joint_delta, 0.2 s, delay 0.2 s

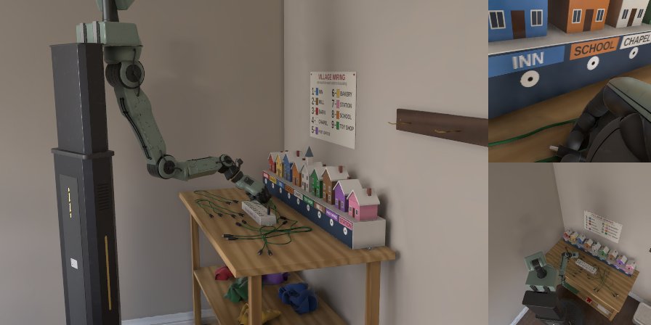R joints 1 17 74 -36 -62 99, 716 -112 -2, 46 8 -88, 16 -99 0, 0, tips 22 41 128, 25 65 130, 8 52 82, -13 49 73. Torso joints 691. Base. Camera -1096 -1793 613, 70 69 -17, 70 -71 -2

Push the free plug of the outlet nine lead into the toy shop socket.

R500499516504489491500t502509497i502491496m500500495r500501497 B500500500
